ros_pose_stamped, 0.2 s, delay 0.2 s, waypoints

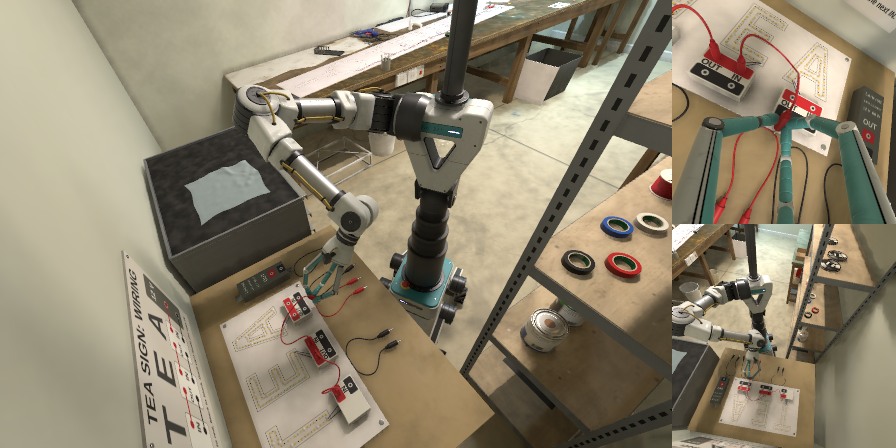R 541 -180 71, 55 -29 -78, -50 -87 -3, 7, tips 0 -14 199, 4 6 197, -5 6 197. Base. Camera 860 178 835, -56 -42 -72, -50 86 -11
pose: {position: {x: 0.5414, y: -0.1805, z: 0.0710}, orientation: {x: 0.910, y: -0.246, z: 0.324, w: 0.074}}
gripper: {position: 0.0066}
thumb: {thumb_x: 0.0000, thumb_y: -0.0139, thumb_z: 0.1986}
index: {index_x: 0.0039, index_y: 0.0064, index_z: 0.1965}
middle: {middle_x: -0.0047, middle_y: 0.0061, middle_z: 0.1969}
base: {forward: 0.0000, left: 0.0000, turn_left: 0.000}

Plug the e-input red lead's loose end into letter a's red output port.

pose: {position: {x: 0.5886, y: -0.2160, z: 0.0726}, orientation: {x: 0.830, y: -0.230, z: 0.494, w: 0.117}}
gripper: {position: 0.0000}
thumb: {thumb_x: 0.0000, thumb_y: 0.0019, thumb_z: 0.1937}
index: {index_x: -0.0074, index_y: -0.0045, index_z: 0.1909}
middle: {middle_x: 0.0077, middle_y: -0.0047, middle_z: 0.1903}
base: {forward: 0.0006, left: -0.0001, turn_left: 0.000}
